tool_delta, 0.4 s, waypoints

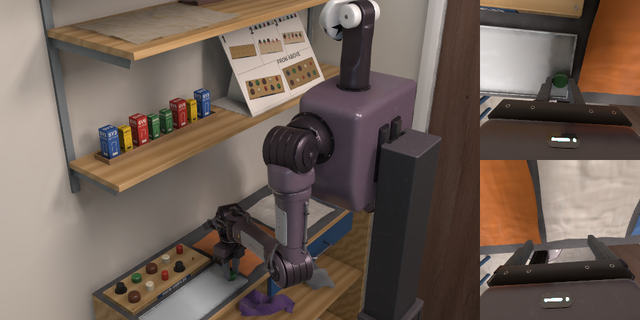R 176 1045 1709, 0 100 0, 65 0 76, 110. L -42 1119 1431, 0 100 0, 65 0 76, 31. Base. Camera 1966, -1 45 89, 100 1 0

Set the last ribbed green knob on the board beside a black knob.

R500500500 L499500488500500500469 B500500500
